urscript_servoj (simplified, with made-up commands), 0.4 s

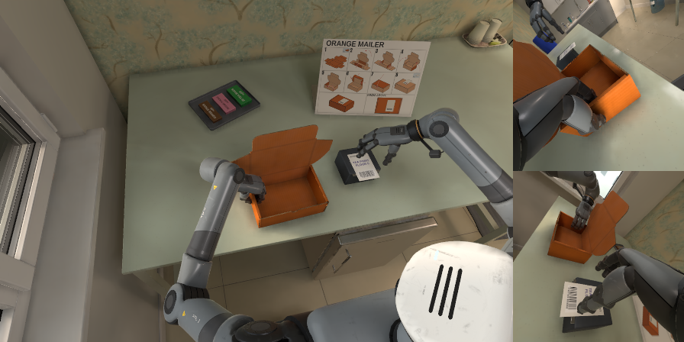R joints 22 69 -10 108 103 -70 -37, 550 -278 1157, 5 13 -99, 43 89 14, 71, tips 26 2 126, 28 93 127, 6 87 125, -15 70 120. L joints 28 35 -20 102 76 -89 -51, 534 136 1041, 0 -1 -100, 1 100 -1, 3, tips 17 -38 122, 25 -59 124, 6 -58 124, -14 -58 120. Torso joints 811. Base. Camera 78 243 1938, 53 -14 -84, -23 -97 2
right: servoj([0.3829, 1.2092, -0.1704, 1.8789, 1.7915, -1.2277, -0.6453])
right: rq_move(66)
right: set_thumb([0.026, 0.002, 0.126])
right: set_index([0.028, 0.093, 0.127])
right: set_middle([0.006, 0.087, 0.125])
right: set_ring([-0.015, 0.070, 0.120])
left: servoj([0.4807, 0.6161, -0.3538, 1.7840, 1.3280, -1.5568, -0.8889])
left: rq_move(246)
left: set_thumb([0.017, -0.038, 0.122])
left: set_index([0.025, -0.059, 0.124])
left: set_middle([0.006, -0.058, 0.124])
left: set_ring([-0.014, -0.058, 0.120])
set_torso([0.811])
set_base([0.000, 0.000, 0.0000])

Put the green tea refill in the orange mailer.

right: rq_move(0)
right: set_thumb([0.018, -0.012, 0.122])
right: set_index([0.029, 0.106, 0.124])
right: set_middle([0.006, 0.107, 0.125])
right: set_ring([-0.018, 0.107, 0.121])
left: rq_move(255)
left: set_thumb([0.023, -0.066, 0.108])
left: set_index([0.024, -0.041, 0.116])
left: set_middle([0.006, -0.049, 0.120])
left: set_ring([-0.014, -0.057, 0.119])
set_base([0.000, 0.000, 0.0001])
